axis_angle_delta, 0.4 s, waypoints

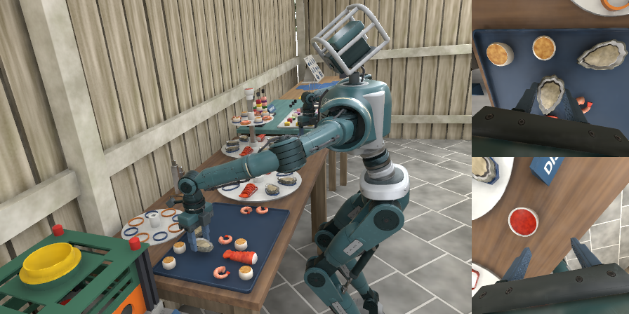R 276 -377 869, 1 2 -100, -70 -71 -2, 78. L 444 561 823, 1 -1 -100, -24 -97 0, 48. Base. Camera -68 1366 1446, 38 -86 -35, -92 -37 -10

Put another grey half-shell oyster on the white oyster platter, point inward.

right position: 0.0 0.0 0.0
left position: 1.6 -8.2 2.7; rotation: -0.02 0.03 1.00 10.4; gripper: 4.3
base: 0.0 0.0 0.0
